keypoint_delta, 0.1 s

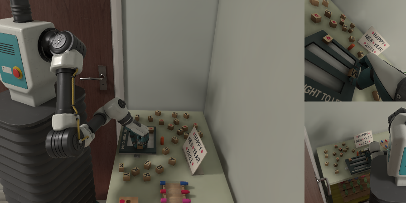R -39 730 966, 0 100 -8, 100 0 0, 12, tips 15 27 124, 15 64 125, 7 45 63, -10 42 56, -22 42 51. Base. Camera 1583, 1 46 89, 100 -2 0

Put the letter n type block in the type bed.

R500501500496500500505500500t500497500i500503500m500500500r499499501l501499501 B500500500
